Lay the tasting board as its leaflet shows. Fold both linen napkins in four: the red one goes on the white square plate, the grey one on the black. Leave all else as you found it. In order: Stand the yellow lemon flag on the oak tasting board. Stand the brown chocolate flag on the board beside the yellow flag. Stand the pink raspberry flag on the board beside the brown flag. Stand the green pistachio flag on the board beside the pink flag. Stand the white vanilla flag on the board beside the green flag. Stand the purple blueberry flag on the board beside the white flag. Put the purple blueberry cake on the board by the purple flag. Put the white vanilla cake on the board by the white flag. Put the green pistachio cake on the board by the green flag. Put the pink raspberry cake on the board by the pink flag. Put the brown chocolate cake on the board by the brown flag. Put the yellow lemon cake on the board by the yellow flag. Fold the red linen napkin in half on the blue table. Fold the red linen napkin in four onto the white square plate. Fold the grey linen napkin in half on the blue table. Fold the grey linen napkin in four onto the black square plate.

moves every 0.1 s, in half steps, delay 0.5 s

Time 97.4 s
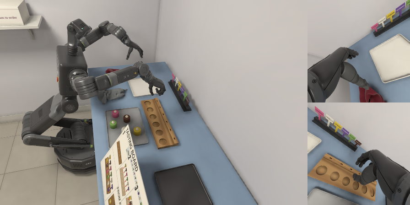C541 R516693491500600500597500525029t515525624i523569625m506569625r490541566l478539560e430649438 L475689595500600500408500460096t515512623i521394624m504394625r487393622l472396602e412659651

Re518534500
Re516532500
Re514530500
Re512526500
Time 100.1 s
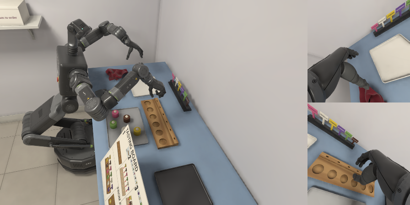C541 R516693486500600501598500519030t515525624i523569625m506569625r490541566l478539560e439677432 L475689594500600500408500460096t515512623i521394624m504394625r487393622l472396602e412659651

R497510474506508501500e489524493
R499516478508508501500e491528495
R500516482508506501500e494526497
R500518488508506503500e496526499
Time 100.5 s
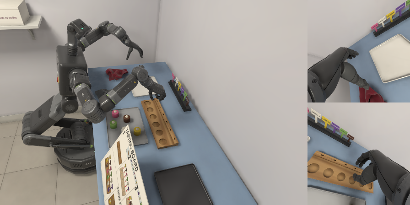C541 R517694479501600504599499513030t515525624i523569625m506569625r490541566l478539560e436679430 L475689594500600500408500460096t515512623i521394624m504394625r487393622l472396602e412659651

R503518494508504503500e498518498
R504518501508502503500e498512498
R505516509508500501500e498504498
R506518517508500503500e500498500
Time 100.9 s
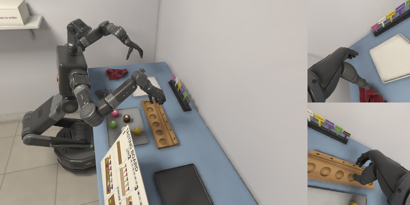C541 R516697473500600509600499507030t515525624i523569625m506569625r490541566l478539560e433684429 L475689594500600500408500460096t515512623i521394624m504394625r487393622l472396602e412659651

R509514525508498503500e502488502
R512512531508496501500e506478503
R513508539506494499500
R512504543504492499500l500500499
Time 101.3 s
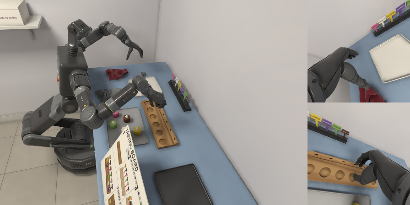C541 R518701472498599516600501504030t515525624i523569625m506569625r490541566l478539560e433688428 L475689595500600500408500460096t515512623i521394624m504394625r487393622l472396602e412659651

R510500547504492499500
R512494549502492500500
R511490551500492500500
R508486549498490498500
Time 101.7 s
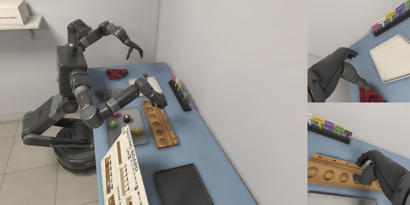C541 R520705477496598522600503505030t515525624i523570625m506569625r490541566l478539560e433686429 L475689594500600500408500460096t515512623i521394624m504394625r487393622l472396602e412659651

R506484548496490499500
R504482544494492499500
R503478542492494497500
R501476540492494497500
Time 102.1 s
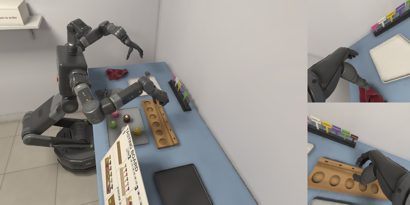C541 R523705486495597524599503511030t515524624i523570625m506569625r490541566l478539559e437678431 L475689594500600500408500460096t515512623i521394624m504394625r487393622l472396602e412658651

R501474536490494497500
R500474532490494497500
R500474528489494495500
R499474524489496495500
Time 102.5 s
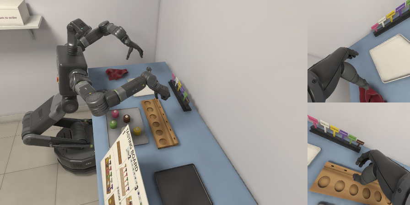C541 R525703496494598520598503518030t515524624i523570625m506569625r490541566l478539559e441669435 L475689594500600500408500460096t515512623i521394624m504394625r487393622l472396602e412658651

R499474520491498495500
R498474516491498495500
R498476514492498497500
R498478512492498497500
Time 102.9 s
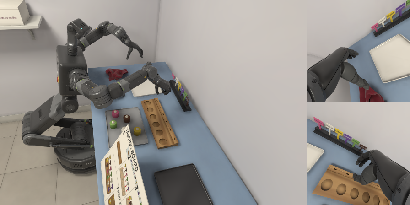C541 R526699503494599513598503521030t515524624i523570625m506569625r490541566l478539559e444661441 L475689594500600500408500460096t515512623i521394624m504394625r487393622l472396602e412658651

R497482510494500497500
R497486506496500497500
R497488504
R496492502498500498500
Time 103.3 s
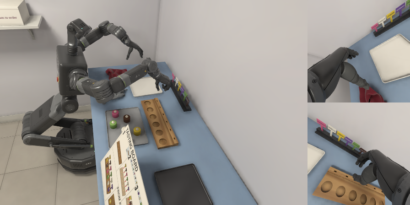C541 R526694507497600506597501524030t515524624i523570625m506569625r490541566l478539559e446656445 L475689594500600500408500460096t515512623i521394624m504394625r487393622l472396602e412658651

R496494502
hold
hold
hold
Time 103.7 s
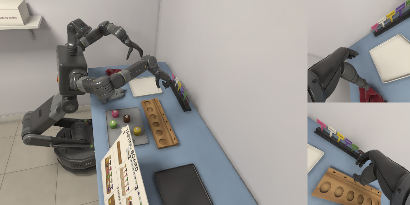C541 R526691508499600501597500524030t515524624i523570625m506569625r490541566l478539559e446653447 L475689595500600500408500460096t515512623i521394624m504394625r487393622l472396602e412658651

hold
hold
R498496498
hold
